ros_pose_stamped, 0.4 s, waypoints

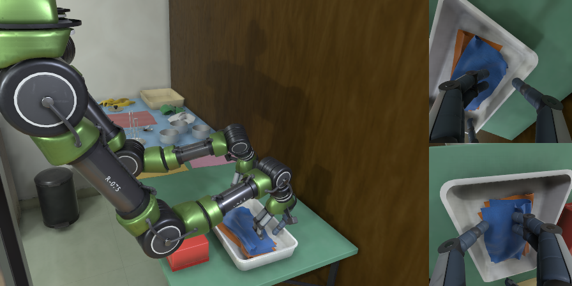R 627 -104 866, -18 15 -97, -98 -1 18, 39, tips 0 -29 146, 12 27 147, -12 27 146. L 644 88 898, -1 0 -100, 89 46 -1, 39, tips 0 29 145, 12 -27 147, -12 -27 147. Base. Camera 125 -785 1523, 38 83 -40, 91 -40 3
right_pose: {position: {x: 0.6266, y: -0.1038, z: 0.8659}, orientation: {x: 0.702, y: -0.702, z: -0.119, w: 0.010}}
right_gripper: {position: 0.0390}
right_thumb: {thumb_x: 0.0000, thumb_y: -0.0291, thumb_z: 0.1456}
right_index: {index_x: 0.0115, index_y: 0.0270, index_z: 0.1467}
right_middle: {middle_x: -0.0115, middle_y: 0.0270, middle_z: 0.1461}
left_pose: {position: {x: 0.6445, y: 0.0877, z: 0.8976}, orientation: {x: -0.519, y: -0.855, z: 0.004, w: 0.002}}
left_gripper: {position: 0.0389}
left_thumb: {thumb_x: 0.0000, thumb_y: 0.0287, thumb_z: 0.1453}
left_index: {index_x: 0.0115, index_y: -0.0273, index_z: 0.1467}
left_middle: {middle_x: -0.0115, middle_y: -0.0273, middle_z: 0.1468}
base: {forward: 0.0000, left: 0.0000, turn_left: 0.000}

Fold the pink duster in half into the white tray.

right_pose: {position: {x: 0.6805, y: -0.1055, z: 0.9010}, orientation: {x: 0.706, y: -0.708, z: -0.007, w: 0.004}}
right_gripper: {position: 0.0387}
right_thumb: {thumb_x: 0.0000, thumb_y: -0.0292, thumb_z: 0.1455}
right_index: {index_x: 0.0115, index_y: 0.0271, index_z: 0.1467}
right_middle: {middle_x: -0.0115, middle_y: 0.0271, middle_z: 0.1461}
left_pose: {position: {x: 0.6803, y: 0.0984, z: 0.9058}, orientation: {x: -0.702, y: -0.712, z: 0.007, w: 0.005}}
left_gripper: {position: 0.0392}
left_thumb: {thumb_x: 0.0000, thumb_y: 0.0288, thumb_z: 0.1453}
left_index: {index_x: 0.0115, index_y: -0.0279, index_z: 0.1466}
left_middle: {middle_x: -0.0115, middle_y: -0.0275, middle_z: 0.1467}
